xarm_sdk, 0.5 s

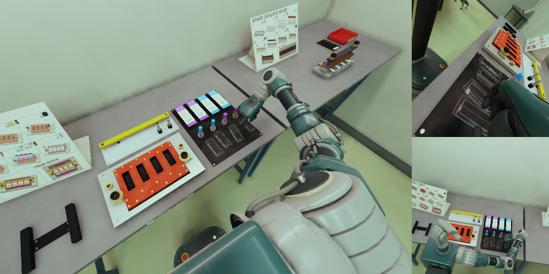R 435 -448 933, 0 0 -100, -10 100 0, 19, tips 17 23 106, 17 70 108, 6 45 65, -10 42 57, -22 41 52. Base. Head -30 56. Camera 115 -42 1540, 48 -27 -83, -50 -87 0
arm.set_servo_cartesian([435.5, -448.0, 933.3, -179.9, -0.1, -174.4])
arm.set_gripper_position(172)
arm.move_thumb(16.6, 22.8, 106.4)
arm.move_index(16.8, 69.8, 108.1)
arm.move_middle(6.3, 44.6, 64.7)
arm.move_ring(-10.4, 42.2, 57.0)
arm.move_little(-22.0, 41.3, 52.1)
base.move(0.0, 0.0, 0.0)
head.move(-29.9, 56.1)

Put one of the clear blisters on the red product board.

arm.set_servo_cartesian([442.3, -333.1, 964.9, -180.4, -0.3, -174.7])
arm.set_gripper_position(135)
arm.move_thumb(16.6, 24.8, 106.1)
arm.move_index(17.1, 65.5, 106.8)
arm.move_middle(6.3, 44.7, 64.7)
arm.move_ring(-10.6, 42.4, 56.8)
arm.move_little(-21.4, 41.3, 52.8)
base.move(-0.2, 0.2, 0.0)
head.move(-29.7, 56.0)
